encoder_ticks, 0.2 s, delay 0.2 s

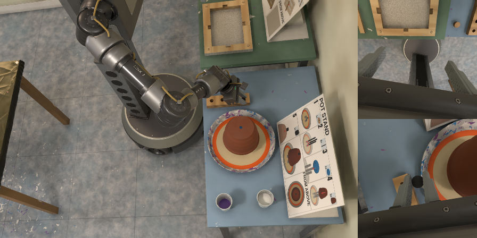R joints 63 34 -101 95 -39 -46 -53, 565 -210 138, 50 5 -86, 9 -100 0, 20. L joints 108 21 -97 138 -77 11 -152, 361 139 414, 0 0 -100, 0 -100 0, 110. Torso joints 909. Camera 660 -912 1549, -23 37 -90, 97 21 -16
2770,2440,903,3134,1601,1527,1448,20,3279,2284,945,3621,1172,2173,317,110,909

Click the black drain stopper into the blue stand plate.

2852,2534,953,3226,1418,1549,1625,0,3280,2283,946,3621,1172,2174,318,110,908
